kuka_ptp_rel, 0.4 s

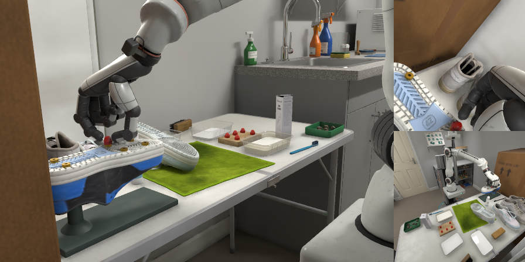R joints -35 2 109 -27 37 17, 554 322 857, 3 1 -100, 94 35 3, 9, tips 24 45 155, 25 88 156, 9 62 105, -14 57 94, -30 55 84. Torso joints 282. Base. Camera -112 767 1072, 66 -71 -24, -74 -67 -3

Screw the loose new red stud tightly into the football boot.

PTP_REL {A1 -4.20, A2 1.35, A3 -1.56, A4 -17.02, A5 9.01, A6 23.62}
GRIP(0.4)
SET_thumb({thumb_x 0.4, thumb_y 4.7, thumb_z 0.0})
SET_index({index_x 0.6, index_y -7.2, index_z 0.6})
